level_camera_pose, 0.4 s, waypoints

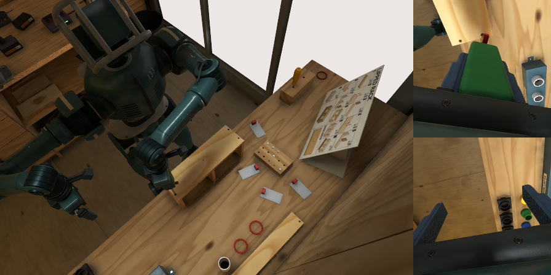R -450 802 231, 1 100 0, 69 0 -73, 110. L -201 842 313, 0 100 -1, 25 -1 -97, 42. Base. Camera 1147, -7 87 49, 100 8 0
R387700308501600500569500427110 L450710328500600499525499403042 B500500500

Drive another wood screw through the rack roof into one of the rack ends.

R388701307501600500569500427110 L450714328500600500524500403032
